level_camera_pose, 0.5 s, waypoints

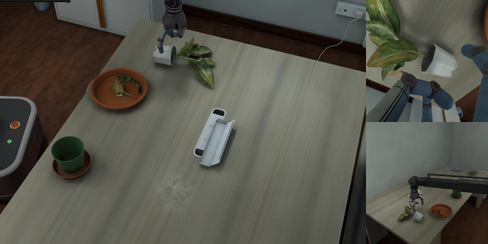R -34 1259 1492, 1 100 0, -96 1 29, 91, tips 0 27 97, 58 33 146, -58 34 147. Camera 1389, 0 76 65, 100 0 0
R492815623501600500404501529091t500500500i500500500m500500500

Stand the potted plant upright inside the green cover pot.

R495815628500600500403500525091
